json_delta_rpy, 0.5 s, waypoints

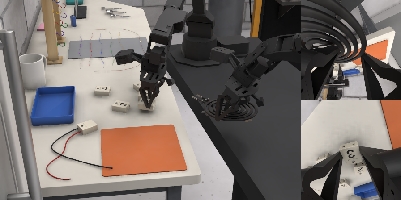R 344 -87 32, 15 -7 -99, 46 89 1, 34. L 204 108 85, 42 -22 -88, 72 67 18, 42. Camera 586 959 639, -20 -85 -49, -97 23 0

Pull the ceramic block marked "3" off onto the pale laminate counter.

{"right": {"position": {"x": -0.1, "y": -0.6, "z": -12.4}, "rotation": {"roll": -0.2, "pitch": 0.1, "yaw": 0.1}, "grip": 0.37}, "left": {"position": {"x": 0.1, "y": 0.1, "z": 0.0}, "rotation": {"roll": -0.1, "pitch": 0.0, "yaw": 0.0}, "grip": 0.48}}
